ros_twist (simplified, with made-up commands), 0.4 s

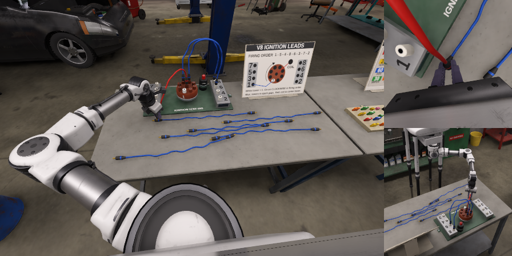R 788 122 49, 17 -14 -98, -70 -72 -2, 15. Base. Head -6 52. Camera 245 -8 612, 61 -6 -79, -11 -99 0

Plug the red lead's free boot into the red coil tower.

twist: {linear: {x: 0.066, y: -0.101, z: 0.110}, angular: {x: -0.08, y: -0.20, z: 0.33}}
gripper: {position: 0.000}
cmd_vel: {linear: {x: 0.000, y: 0.000}, angular: {z: 0.000}}
head: {pan: 0.00, tilt: 0.00}
